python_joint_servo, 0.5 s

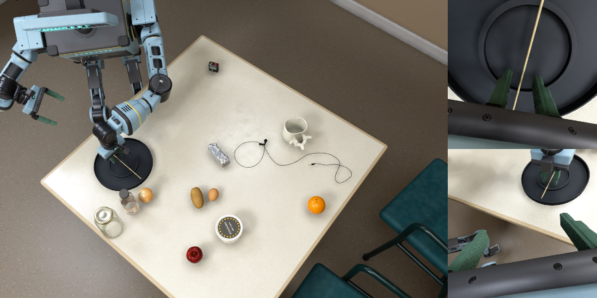R joints 90 44 -21 123 -81 90 -8, 466 -155 203, 17 73 -67, 97 -25 -3, 110. L joints 117 8 -75 64 -104 98 -87, 625 41 24, -1 0 -100, 63 -77 0, 32. Torso joints 245. Base. Camera 1592 399 1680, -49 5 -87, 16 99 -3
right.servo_j([1.571, 0.774, -0.368, 2.149, -1.417, 1.571, -0.139])
right.gripper.move(0.110)
left.servo_j([2.049, 0.140, -1.304, 1.115, -1.820, 1.715, -1.518])
left.gripper.move(0.032)
torso.move(0.245)
base.move(0.000, 0.000, 0.000)

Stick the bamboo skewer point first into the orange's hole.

right.servo_j([1.572, 0.773, -0.369, 2.147, -1.418, 1.572, -0.140])
left.servo_j([2.037, 0.145, -1.311, 1.102, -1.826, 1.698, -1.535])
